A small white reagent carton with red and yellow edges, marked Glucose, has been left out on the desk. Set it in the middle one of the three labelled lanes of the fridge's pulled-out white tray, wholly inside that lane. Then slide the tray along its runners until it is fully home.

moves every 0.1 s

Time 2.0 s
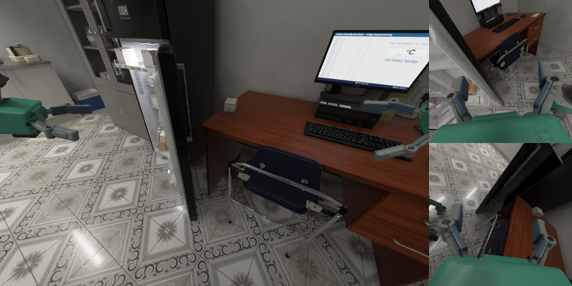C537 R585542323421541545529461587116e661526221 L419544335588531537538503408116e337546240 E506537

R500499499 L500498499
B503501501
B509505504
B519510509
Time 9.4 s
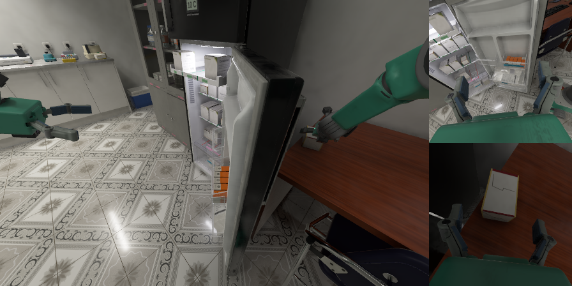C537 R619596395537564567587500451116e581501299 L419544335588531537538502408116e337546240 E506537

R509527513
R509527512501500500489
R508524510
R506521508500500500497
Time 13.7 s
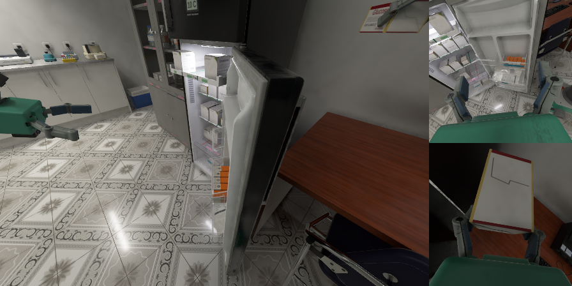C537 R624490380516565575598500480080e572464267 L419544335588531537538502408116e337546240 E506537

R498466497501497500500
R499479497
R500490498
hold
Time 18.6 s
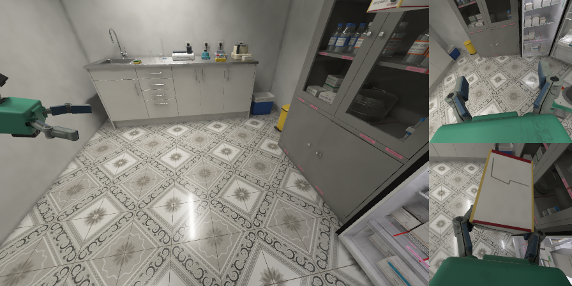C537 R623481379514564575598500482080e575463264 L420544335588531537538502407116e338546238 E506537

B528515513
B521511510
B514507507
B507503503
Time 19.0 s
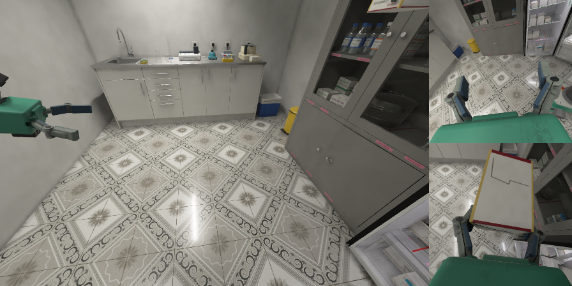C537 R624481379514564575598500482080e575463265 L420544335588531537538502407116e338545239 E506537

hold
hold
hold
hold
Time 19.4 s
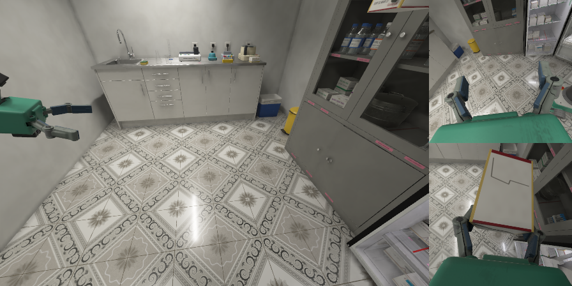C537 R624481379514564576598500482080e574463267 L420543335588531537538503408116e337545240 E506537

hold
hold
hold
hold
hold
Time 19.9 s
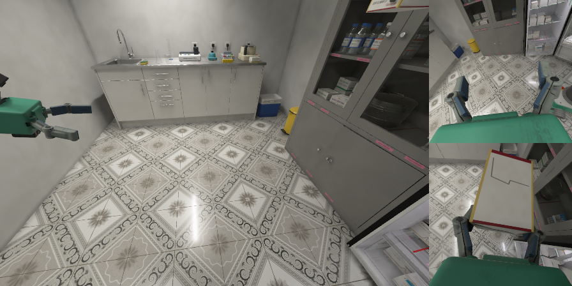C537 R623481380514564575598500482080e574463267 L419544335588531537538502408116e337546240 E506537

E491500
E467500
E433500
E399500
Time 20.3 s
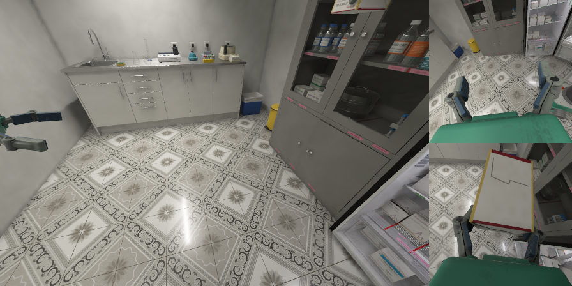C537 R597481397501564577600500498080e567463278 L404544321581531550552502415116e338546214 E497537

E375500
E365500
E371500
E393500
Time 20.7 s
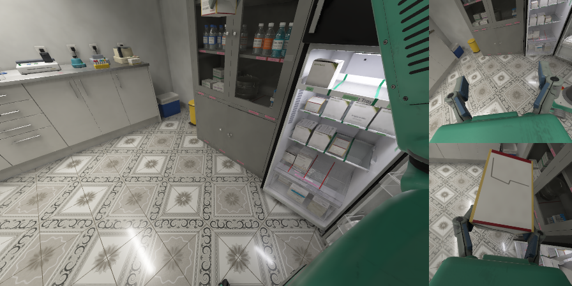C537 R495481424461564566586500551080e532463307 L370544257542531585589502455116e371546131 E465537

E427500
hold
hold
hold
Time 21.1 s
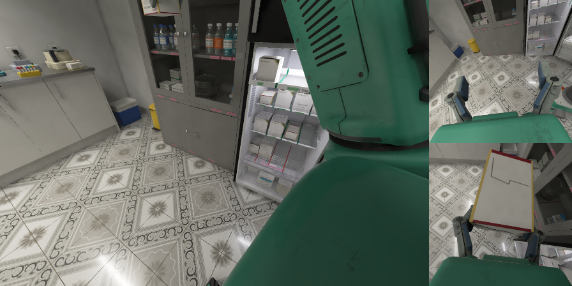C537 R459481420449564557575500566080e517463311 L368544232525531592596502473116e391546109 E454537

hold
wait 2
R503499499
R508501499500502500500
R515504498500504500500
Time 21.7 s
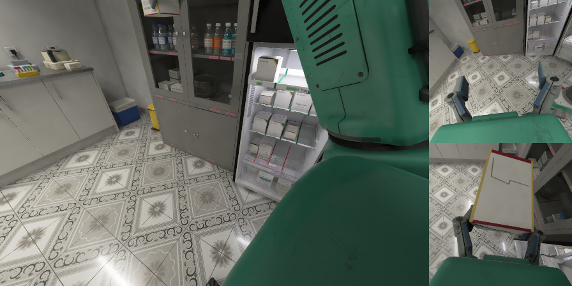C537 R460481419450564558576500565080e517463310 L368544232525531592596502473116e392546108 E454537

R528510497500507500500
R540515496500511500500
R548518495500514500500
R552520494500515500500
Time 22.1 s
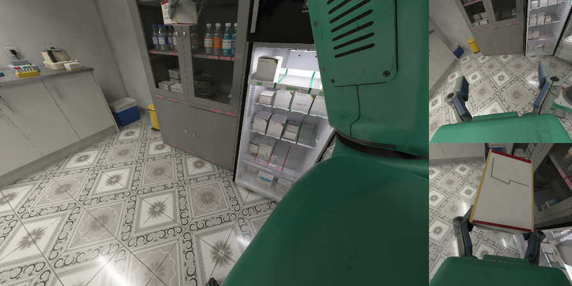C537 R476489418460564566586500552080e519459302 L368544232525531592596502473116e392546108 E454537

R553521494500516500500
R553522495500516500500
R554522495500516499500
R554522495500516499500
